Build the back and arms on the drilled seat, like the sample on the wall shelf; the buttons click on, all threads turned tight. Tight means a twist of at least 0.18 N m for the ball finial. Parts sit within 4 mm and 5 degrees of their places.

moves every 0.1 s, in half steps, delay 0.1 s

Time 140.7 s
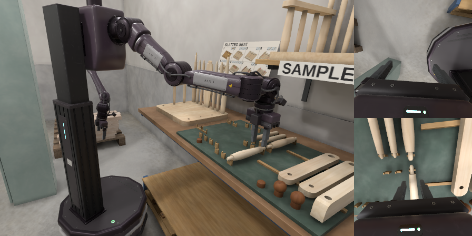C519 R577582421504600503548501412036e498521451 L364650584481597513557522421110e340524613

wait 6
R496496500
R494496502
hold
hold
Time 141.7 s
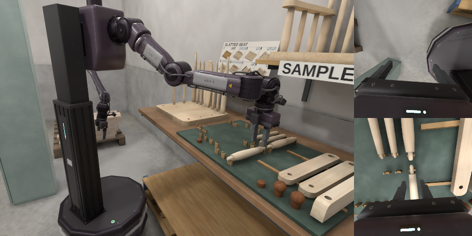C519 R576582421504600503548500412036e497522451 L364650584481597513557522421110e340524613

R498498500
R498500500
R496512500
R494526500
R494534500
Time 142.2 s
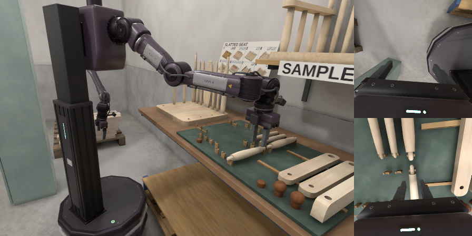C519 R576584421504600503548500412036e497522451 L364650584481597513557522421110e340524613

R494534500
R496530500
R498524500
R498514500
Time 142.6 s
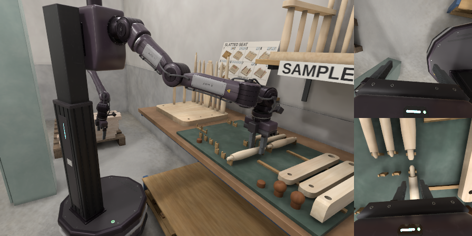C519 R576591421504600503548500412036e496522450 L364650584481597513557522421110e340524613

hold
hold
hold
R496496500500500498464
hold
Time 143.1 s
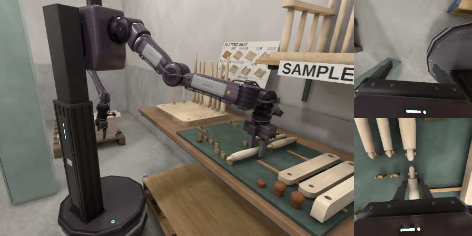C519 R576593421504600503548500412036e496523450 L364650584481597513557522421110e340524613

hold
R498498500
hold
hold
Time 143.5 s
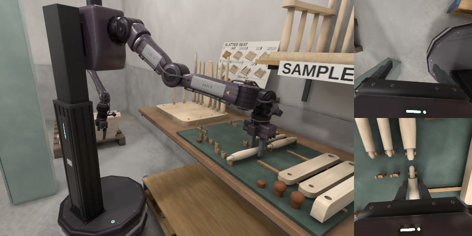C519 R576593420505600503548500412023e496523450 L364650584481597513557522421110e340524613

hold
hold
R498488502
R498468502
R498448504500502500500
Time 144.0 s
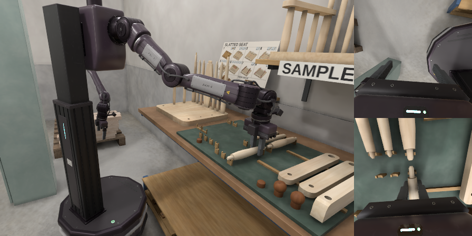C519 R576590421505600503548500412023e496523451 L364650584481597513557522421110e340524613

R501438508500504496500
R507442513503506492500
R513456519505510488500
R518468530505516484500
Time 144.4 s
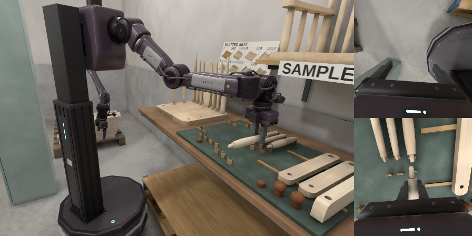C519 R578579424511599504543499410023e497525455 L364650584481597513557522421110e340524613

R525470538504520478500
R529466542504522472500
R531464545504524470500
R533466545502524472500
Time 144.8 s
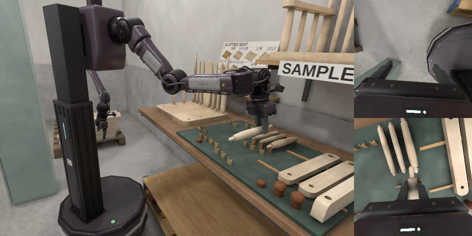C519 R585572432530595503526495404023e494533463 L364650584481597513557522421110e340524613

R531466543500524472500
R528464546500522470500
R524462554499520468500
R513462565499516466500
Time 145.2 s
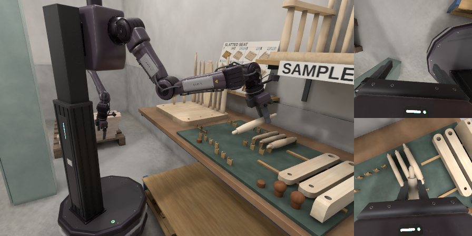C519 R592565443550586495508490401023e485541467 L364650584481597513557522421110e340524613

R500460578499512466500
R485462589499506468500
R472466594500498470500
R462470595502494472500
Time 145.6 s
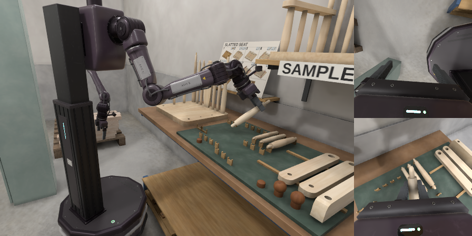C519 R590557462569571492500489401023e469548465 L364650584481597513557522421110e340524613

R454474593504490476500
R449478592504486478500
R447482592504484480500e437496461
R443484590505484482500e443490459
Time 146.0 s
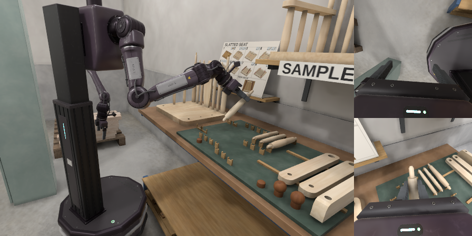C519 R579552483581559500507490401023e454550458 L364650584481597513557522421110e340524613

R439486587507482485500e446490468
R435486587507480487500
R433488587507478487500
R433490587507478487500
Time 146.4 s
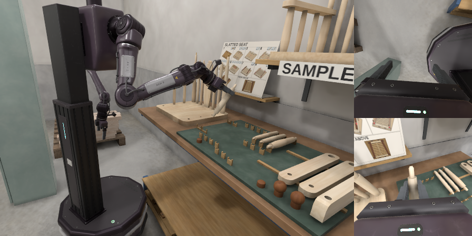C519 R566550503586549515521494402023e442547452 L364650584481597513557522421110e340524613

R431490585507478489500
R429490585507478489500
R427490584509476489500
R425490582509476489500e467490491
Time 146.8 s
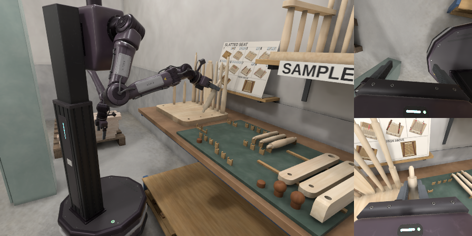C519 R550548522586540532537497407023e433545450 L364650584481597513557522421110e340524613

R425490582509474489500
R423492580511474489500
R422492578511474489500
R418492576511474489500
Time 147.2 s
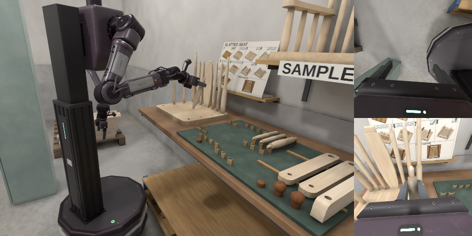C519 R534546540581530551553500415023e426543449 L364650584481597513557522421110e340524613

R414492575511472489500
R412494571511470489500
R410496567513468489500
R409496563513466489500
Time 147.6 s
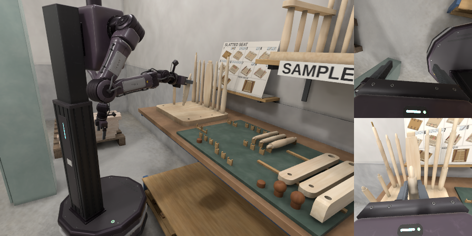C519 R515545556569518570571501429023e422540446 L364650584481597513557521421110e340524613

R407498559513466489500
R405498555513466489500
R406498553513466491500
R408498549513466491500
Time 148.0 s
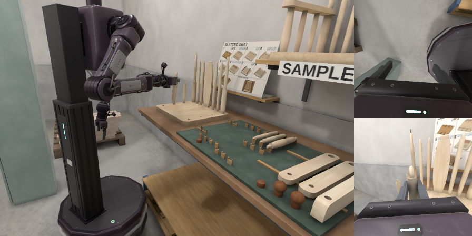C519 R494544569550506586586501449023e423537442 L364650584481597513557521421110e340524613

R416498545513470493500
R433504541512474495500
R453512538508480497500
R473522534504488498500
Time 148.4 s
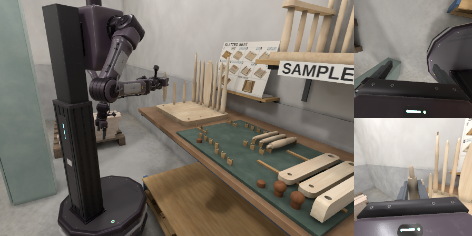C519 R479546579533496594594500467023e428540443 L364650584481597513557521421110e340524613

R490526527502494498500
R499522518
R499510508
hold
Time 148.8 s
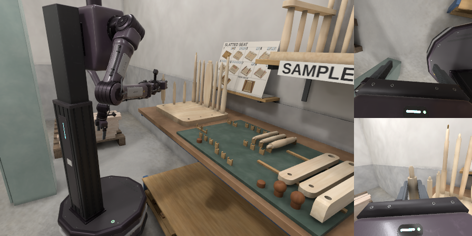C519 R478550584530495595595500470023e430543447 L364650584481597513557521421110e340524613

hold
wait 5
R500500498
R502500496
hold
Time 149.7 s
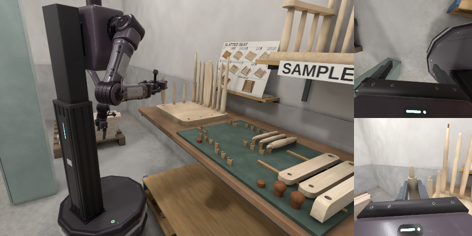C519 R478550584530495595595500469023e430543447 L364650584481597513557521421110e340524613

hold
R500500496
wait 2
R500502498
R502506498
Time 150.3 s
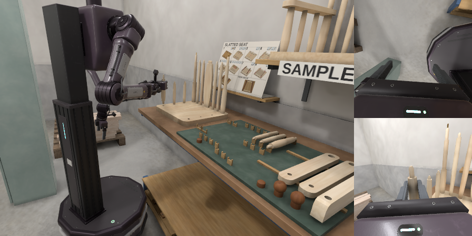C519 R478551584530495595595500470023e430543447 L364650584481597513557521421110e340524613

R502510498
R502510496
R500510496
R500510498
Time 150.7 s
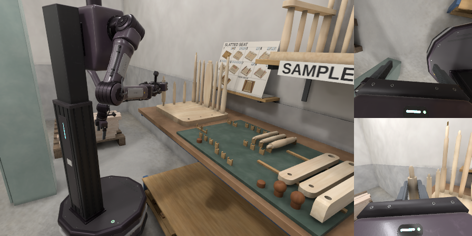C519 R479553583530495595595500470023e431543447 L364650584481597513557521421110e340524613

R500510498
R500510498
R498510498
R500510498
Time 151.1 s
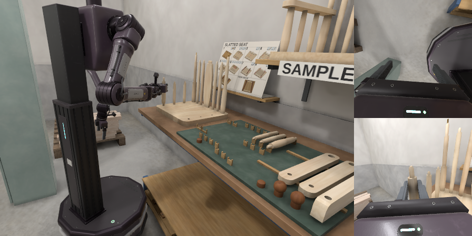C519 R479555584530495595595500470023e431543448 L364650584481597513557521421110e340524613

R500510498
R500510498
R500510498
R500510498
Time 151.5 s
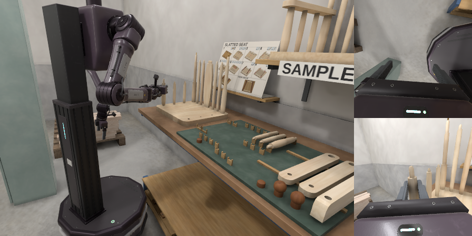C519 R479558584530495595595500470023e431544448 L364650584481597513557521421110e340524613

R500510498
hold
hold
R500498498500500500500
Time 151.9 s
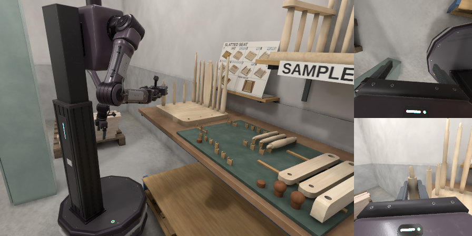C519 R479559584530495595595500469023e431544448 L364650584481597513557521421110e340524613

hold
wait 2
R500500498500500500513
R500500498
hold
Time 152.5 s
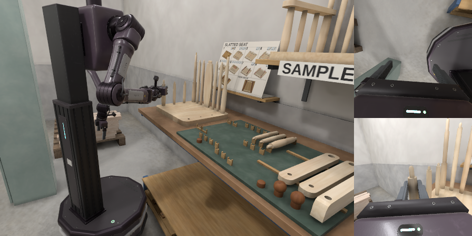C519 R479559584530495595595500470023e431544448 L364650584481597513557521421110e340524613

hold
hold
R494498479
R487498459
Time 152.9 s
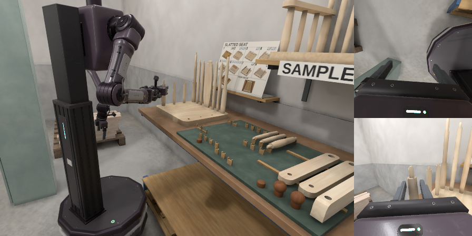C519 R479559583530495595595500470036e431543447 L364650584481597513557521421110e340524613

R487496441
R489494431500504500500
R506494430496510502500
R525498434492514503500
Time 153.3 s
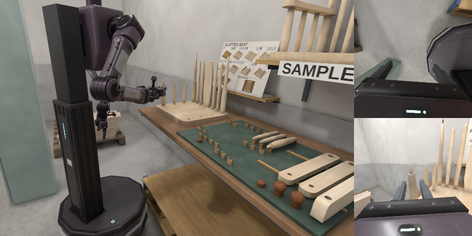C519 R476559570532496595595500468036e427533436 L364650584481597513557521421110e340524613

R549502434490520505500
R566506431485526507500
R574506426483532507500
R578506422483532509500
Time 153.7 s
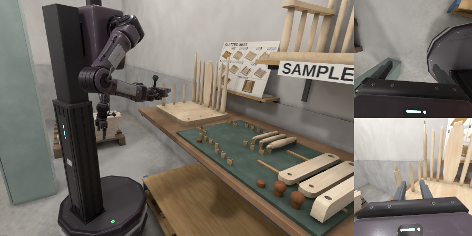C519 R488559555548507588588500452036e421525431 L364650584481597513557521421110e340524613

R579508418485532511500
R577508418485532511500
R572506424487532513500
R568506429489530513500
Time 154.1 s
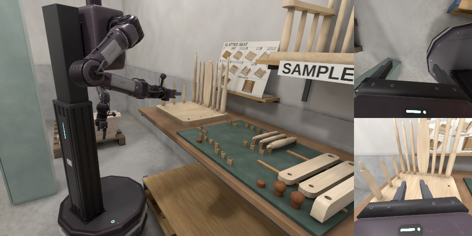C519 R505561538566521572574500433036e416521430 L364650584481597513557521421110e340524613

R553504442491524509500
R535504459494516506500
R518502477496508504500
hold
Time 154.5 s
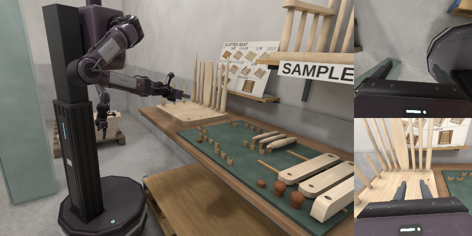C519 R515562527574530560563500422036e415521431 L364650584481597513557521421110e340524613

R500498498
hold
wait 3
R498500500
hold
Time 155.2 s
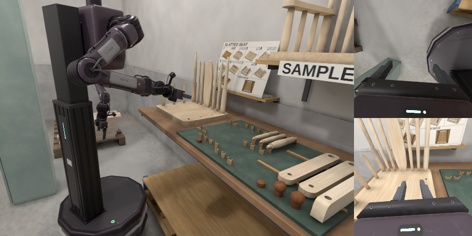C519 R515562527574530560562500422036e415521431 L364650584481597513557521421110e340524613

hold
hold
B497496505
B491487515
B484476528
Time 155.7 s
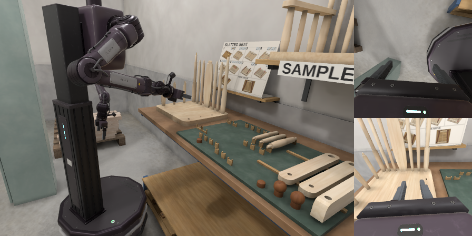C519 R515562528574530560563500423036e417521429 L363650583481597513558521421110e339524610

B477466539
B472457547
B469451554
B467448558
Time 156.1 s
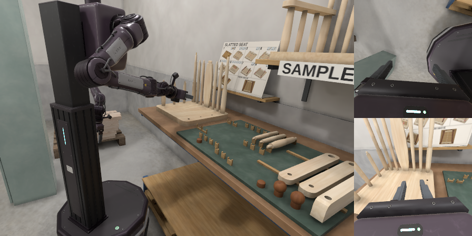C519 R518562524566530569572500431036e435521413 L361650561480597510567521429110e333524582

B467448559
B468450557
B471454553
B474460546
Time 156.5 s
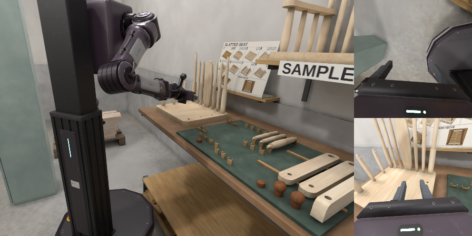C519 R523562522552530580584500445036e461521399 L362650530478597507579522442110e331524547

B479468536
B486478525
B493490513
hold
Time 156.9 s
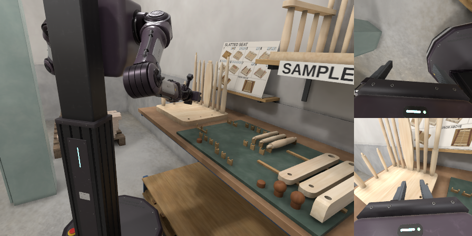C519 R527562521544530585589500454036e474521393 L365650513477597505584522450110e332524530

hold
hold
hold
hold
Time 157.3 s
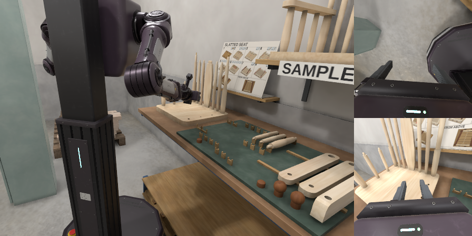C519 R526562522544530584589500454036e473521393 L364650514478597504584521450110e331524531

R508504497494504498493 B500500500
R516510497488510495500
R528512496480516494500
R539514493474522494500 L498500500
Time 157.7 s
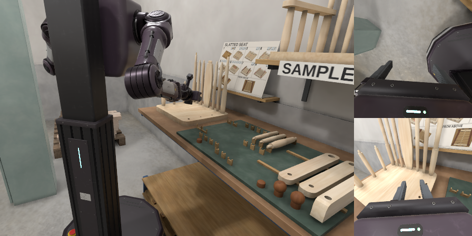C519 R529564522549534580586495449029e471525396 L365650513478597504584522450110e332524531

R549514488474524498500
R560512481474526502500
R566508475472528504500
R568504471473528506500
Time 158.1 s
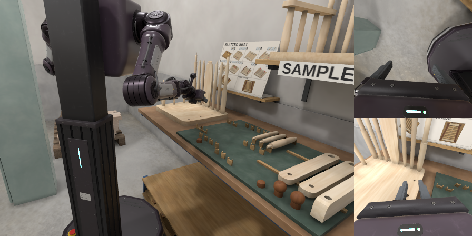C519 R540566519563549561575482437029e469535405 L364650513478597504584521450110e331524531

R573502468475528510500
R575500466477528512500
R579498462479528514500
R581498460479528516500
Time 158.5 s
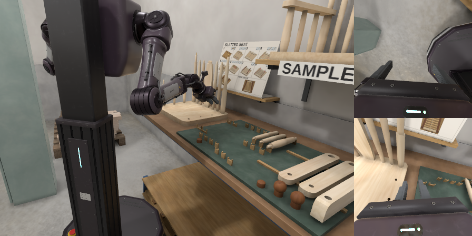C519 R556567512568563537563475426029e476545418 L364650513478597504584521450110e331524531

R582498458480530519500
R582502454482528519500
R584508449484526523500
R583512444488526525500
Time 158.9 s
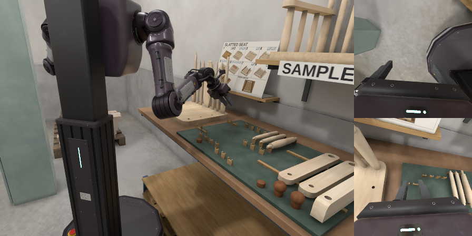C519 R574567503564576513550472418029e493549429 L364650513478597504584522450110e331524531

R579520442492522527500
R575532436495516532500
R570540433499510534500
R564544431501506534500
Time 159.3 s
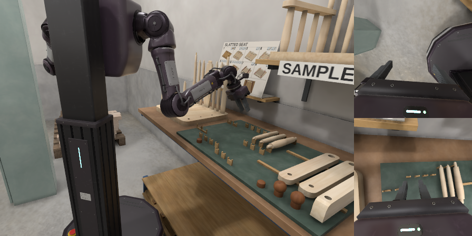C519 R592573490545589501544479412029e497553448 L364650513478597504584522450110e331524531

R560540427501502536500
R560532423501500536500
R558524424501500534500
R552516432500500530500
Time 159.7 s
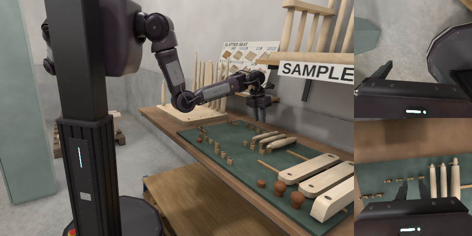C519 R605582474519598502546493412029e512548459 L364650513478597504584522450110e331524530

R538508447498498522500
R523504464499498514500
R510500481500500506500
hold
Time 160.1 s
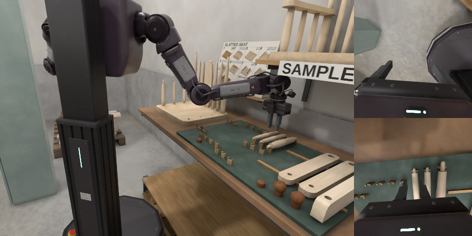C519 R613584464503600502548501412029e523541459 L365650513478597504584522450110e331524530

hold
hold
hold
hold
hold
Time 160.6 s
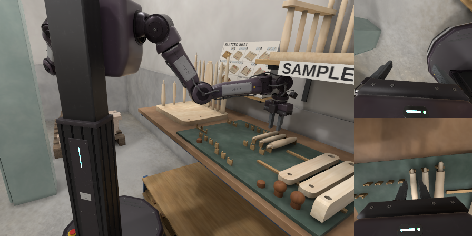C519 R613584464503600502547500412029e523541459 L364650513478597505584522450110e331524531

R498516498
R498536498498500500500
R498540500
R498532500
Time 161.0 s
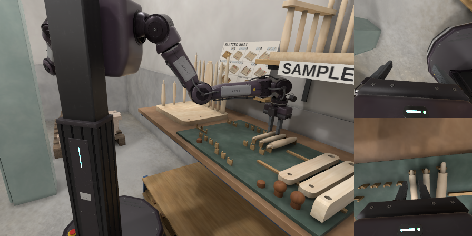C519 R613590464503600501547500412029e522542459 L365650513478597504584522450110e331524530

R498516498
R498504498
hold
hold
hold
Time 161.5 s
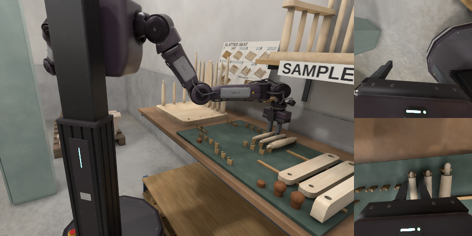C519 R613593464503600501547500412029e522542460 L365650513478597504584522450110e331524530

hold
R498496500
R498494500
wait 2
R498498498
hold
R498498498500500500471
hold
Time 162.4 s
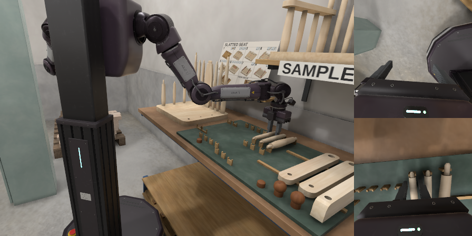C519 R613593464503600501547500412029e522542460 L365650513478597504584522450110e331524530

hold
hold
hold
hold
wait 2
